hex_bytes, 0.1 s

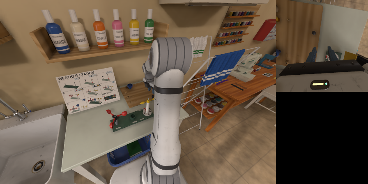R 110 512 613, 19 97 13, 61 -1 -79, 39. Base. Camera 660, 0 65 76, 100 0 0

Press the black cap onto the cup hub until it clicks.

85A79B90C82787E78AA5E800800800
